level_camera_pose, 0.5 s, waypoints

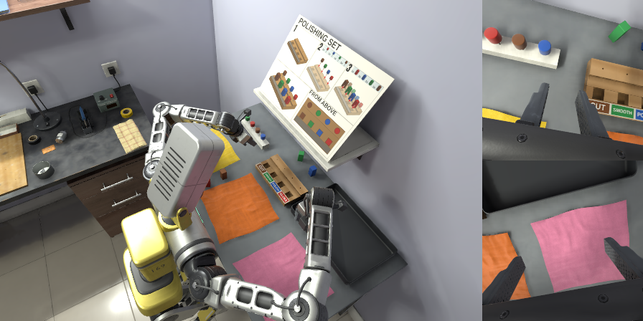R 217 913 431, 0 100 0, 48 0 -88, 110. L 39 976 903, 50 82 28, 48 0 -88, 38. Base. Camera 1881, 0 78 63, 100 1 0
R554728358500600500548500412110 L510744476550582528548500412038 B500500500

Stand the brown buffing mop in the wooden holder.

L516756506550582528548500412038
